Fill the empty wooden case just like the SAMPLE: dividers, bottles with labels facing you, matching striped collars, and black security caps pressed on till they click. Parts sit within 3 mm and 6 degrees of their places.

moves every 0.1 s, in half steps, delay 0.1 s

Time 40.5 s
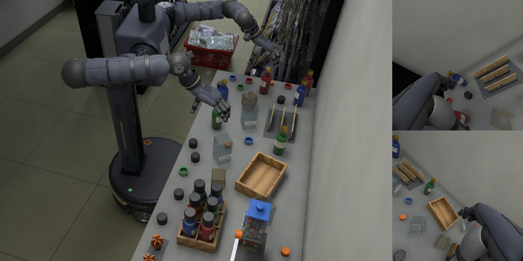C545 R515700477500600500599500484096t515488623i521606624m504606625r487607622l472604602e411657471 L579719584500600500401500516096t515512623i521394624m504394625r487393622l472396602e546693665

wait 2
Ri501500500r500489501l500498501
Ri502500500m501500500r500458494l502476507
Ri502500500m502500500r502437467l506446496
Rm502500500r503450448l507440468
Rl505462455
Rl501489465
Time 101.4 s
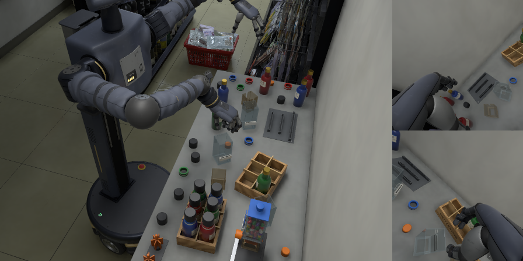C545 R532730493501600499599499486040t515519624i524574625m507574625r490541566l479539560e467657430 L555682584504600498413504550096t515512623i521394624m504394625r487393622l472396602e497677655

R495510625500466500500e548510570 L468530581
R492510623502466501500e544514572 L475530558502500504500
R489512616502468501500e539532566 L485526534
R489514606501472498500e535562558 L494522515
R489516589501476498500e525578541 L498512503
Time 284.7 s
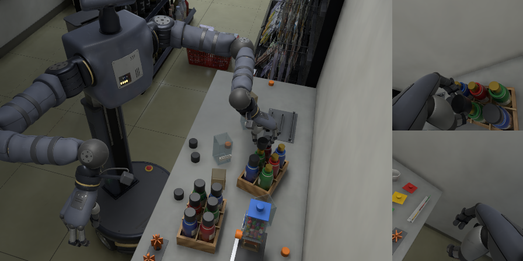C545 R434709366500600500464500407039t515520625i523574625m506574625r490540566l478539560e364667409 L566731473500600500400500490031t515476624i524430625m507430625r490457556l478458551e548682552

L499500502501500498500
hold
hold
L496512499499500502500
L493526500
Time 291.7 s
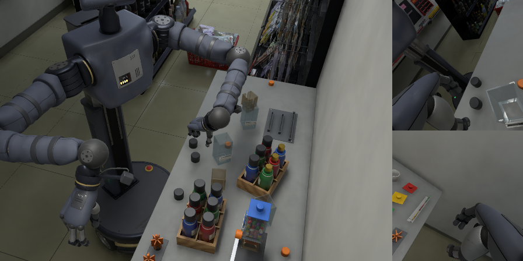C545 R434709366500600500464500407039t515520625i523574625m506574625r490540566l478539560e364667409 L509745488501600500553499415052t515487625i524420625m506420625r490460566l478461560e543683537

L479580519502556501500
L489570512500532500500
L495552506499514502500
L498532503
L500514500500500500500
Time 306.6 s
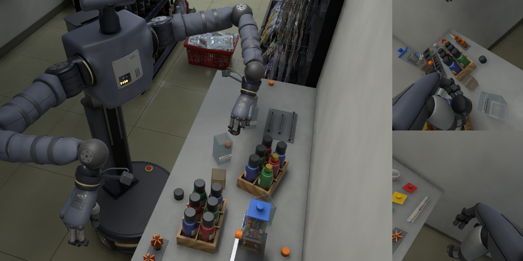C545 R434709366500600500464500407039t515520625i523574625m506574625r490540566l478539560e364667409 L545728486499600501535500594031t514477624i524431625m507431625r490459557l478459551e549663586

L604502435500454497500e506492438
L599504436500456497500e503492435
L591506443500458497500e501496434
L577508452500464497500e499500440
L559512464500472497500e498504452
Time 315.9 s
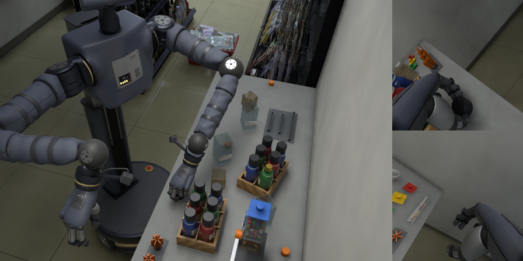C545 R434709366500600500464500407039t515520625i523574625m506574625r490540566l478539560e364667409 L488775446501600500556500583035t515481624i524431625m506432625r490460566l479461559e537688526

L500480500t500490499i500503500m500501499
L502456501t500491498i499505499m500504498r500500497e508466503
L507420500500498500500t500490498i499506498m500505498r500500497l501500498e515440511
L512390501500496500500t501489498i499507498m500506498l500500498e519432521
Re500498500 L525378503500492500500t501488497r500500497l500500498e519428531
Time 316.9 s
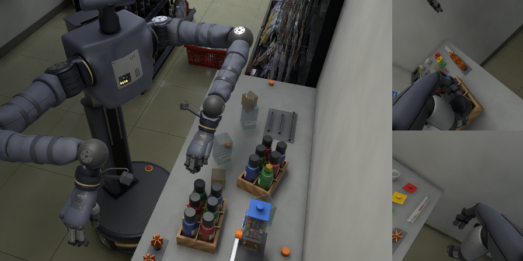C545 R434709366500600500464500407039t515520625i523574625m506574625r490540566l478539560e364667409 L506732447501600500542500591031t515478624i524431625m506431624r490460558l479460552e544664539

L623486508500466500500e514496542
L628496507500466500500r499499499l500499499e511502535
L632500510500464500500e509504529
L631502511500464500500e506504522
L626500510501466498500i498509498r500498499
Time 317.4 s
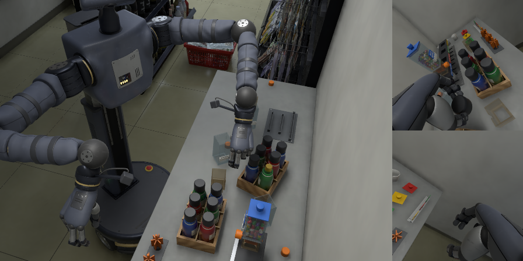C545 R434709366500600500464500407039t515520625i523574625m506574625r490540566l478539560e364667409 L541729449500600500509500600031t515478624i524431625m506431625r490459557l478459551e548662550

L617500509501468498500
L598504505498472499500
L576508504498478499500
L549510504501486498500
L528508503501492498500
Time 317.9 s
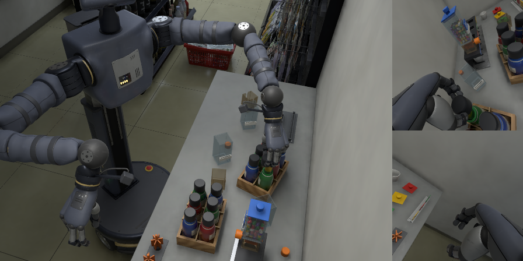C545 R434709366500600500464500407039t515520625i523574625m506574625r490540566l478539560e364667409 L568730451500600500484500599031t515478624i524431625m506431625r490457556l478459551e548666551

L512506501
hold
hold
hold
hold
L499512504
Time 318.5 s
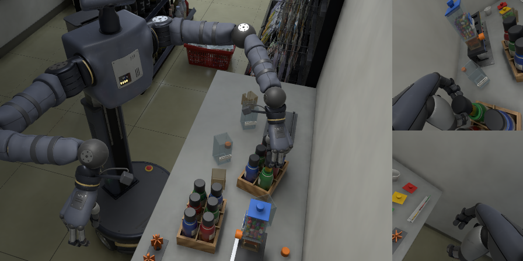C545 R434709366500600500464500407039t515520625i523574625m506574625r490540566l478539560e364667409 L571732451500600500482500598031t515478624i524431625m506431625r490457556l478459551e548667551

L498524506499498502500
L499534504
L500536503e500510493
L500530500e499510494
L500516500t501488497i499507498m500505498e500506497
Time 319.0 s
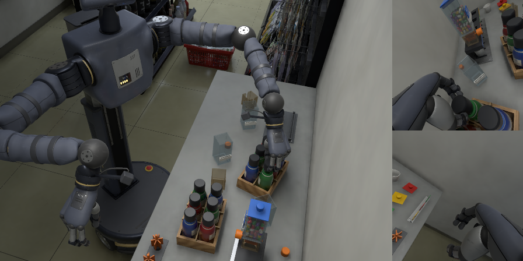C545 R434709366500600500464500407039t515520625i523574625m506574625r490540566l478539560e364667409 L570739452500600500481500598031t515478624i524431625m506431625r490457556l478459551e549669551

L499508502t500496499i500502499m500502499
L500504500t500501500i500499500m500499500
L500502500t500502500i500498500m500498500
Lt500503500i500497500m500497500
Lt500504500i500496500m500496500
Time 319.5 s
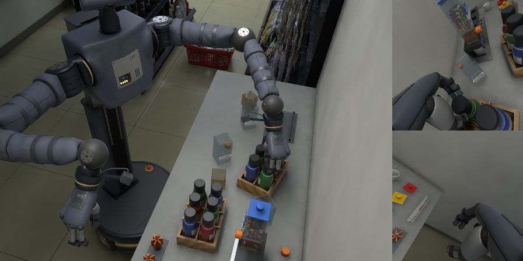C545 R434709366500600500464500407039t515520625i523574625m506574625r490540566l478539560e364667409 L570741452500600500481500598036t515480624i524429625m506429625r490457556l478459551e548671550

Lt500505500i500494500m500493500r500502504l500500503
Lt500503500r500501503l500501503
Lr500502507l501502506
L500496500r500500504l500501503
L500484500i500499500r500500504l500500503
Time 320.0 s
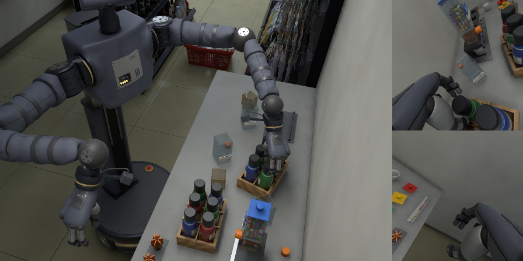C545 R434709366500600500464500407039t515520625i523574625m506574625r490540566l478539560e364667409 L570741452500600500481500598047t515484624i524423625m506422625r490459561l478460556e548671550

L500472500t500495500i500504500m500504500r500501504l501501503
L500472503t500488500i500511500m500511500l501501503
L499480504501500498500t500488500i500511500m500511500
Lt500489500i500511500m500511500
L500498503t500493500m500507500
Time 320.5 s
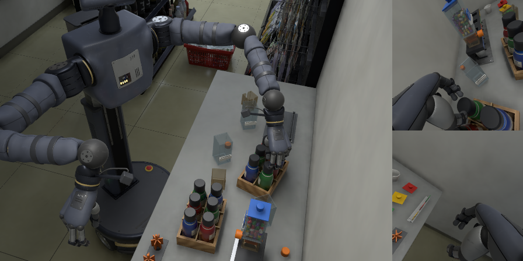C545 R434709367500600500464500407039t515520625i523574625m506574625r490540566l478539560e364667409 L570735453500600500481500598026t515473624i524433625m506433625r490460566l479461560e549668551

Lt500497499i499502499m500502499r500500499l500500499
L500500500t500499500i500502500m500502500r500499500l500499500
L500504500t500498500i500503500m500503500r500499500l501500500
L500510500i500503501r500500501l500500501
L500518500i499500500m500501500r500501500
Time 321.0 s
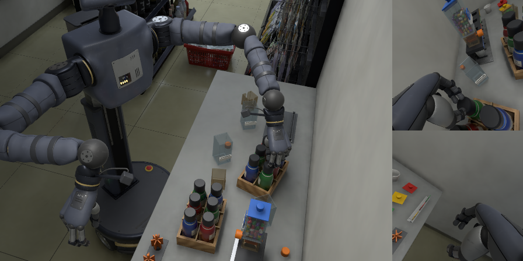C545 R434709366500600500464500407039t515520625i523574625m506574625r490540566l478539560e364667409 L570736453500600500481500598014t515468624i524439625m506439625r490459566l479461560e549668552

L500524500t501491498i499503499m500504499r500500498l500500498
L500532503t501490497i500503499r500500497
L500538503t501493498i500501500m500502499r500500497l501500497
L502542501r500500497l501500498
L502544501l500499498
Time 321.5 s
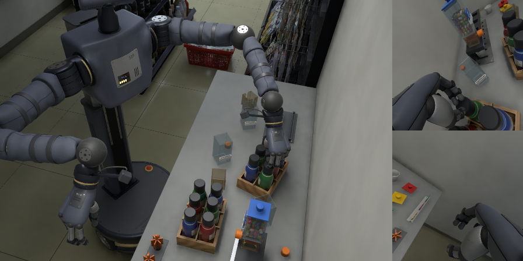C545 R433708367501600500464500407039t515520625i523574625m506574625r490540566l478539560e364667409 L570737452501600498480502598010t514467624i523441624m506443624r490460563l479461557e549670551

hold
hold
L502520504
L501498506m500499501r500499499e500486507
L499478504t501504501i501491502m500490502r500499501l500500501e500476507
L490456510t500526503i501473503m500472503r500500502l500501502
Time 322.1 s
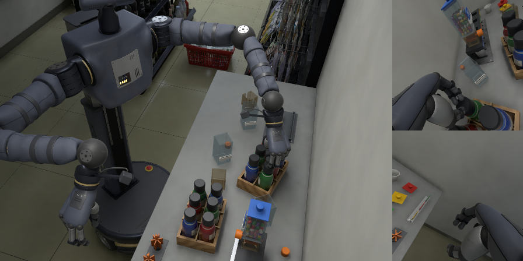C545 R434709367500600500464500407039t515520625i523574625m506574625r490540566l478539560e364667409 L570737453501600500481500598008t515465623i523441625m506442624r490459561l479460556e549669552

L470430535t500540502i501462501m500465502r500502503l501501503
L450420558t500533499i500470498m500470499r500501503
L435428576l500500502e498444588
L425446586e493452594
L422464589i500499500r500500501l500500501e490468595
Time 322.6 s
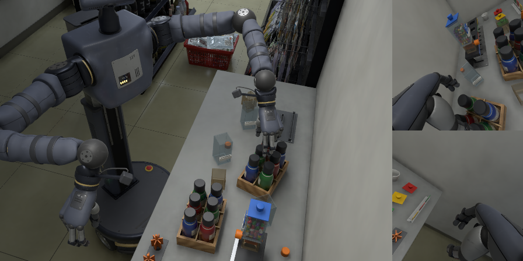C545 R434709367500600500464500407039t515520625i523574625m506574625r490540566l478539560e364667409 L560720464501600500481500598086t515503625i524402625m506402626r490460565l479461559e549657566

L423476588e488482588
L433488575e488496573
L446496560e490504557
L465500541e492502539
L481500523e495500521
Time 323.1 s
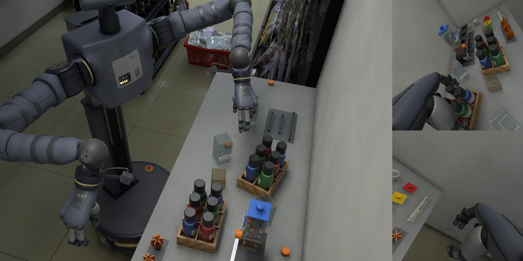C545 R434709367500600500464500407039t515520625i523574625m506574625r490540566l478539560e364667409 L542714485501600500480501598090t515505624i524401625m506401625r490460566l479461560e546653588

L490500510
hold
hold
hold
hold
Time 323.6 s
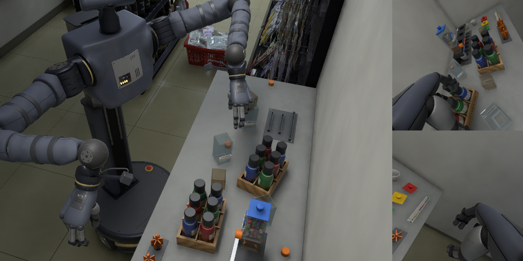C545 R434709366500600500464500407039t515520625i523574625m506574625r490540566l478539560e364667409 L539714489501600500481500598090t515505624i524401625m506401625r490460566l479461560e545653591

hold
hold
hold
hold
hold
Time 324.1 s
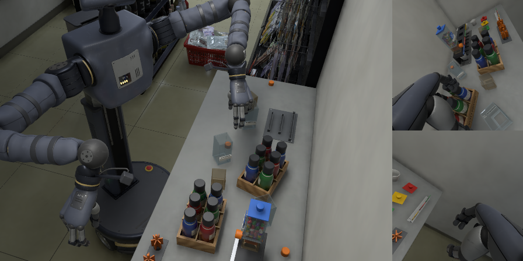C545 R434709366500600500464500407039t515520625i523574625m506574625r490540566l478539560e364667409 L539714488500600500481500598090t515505624i524401625m506401625r490460566l479461560e545653591

done
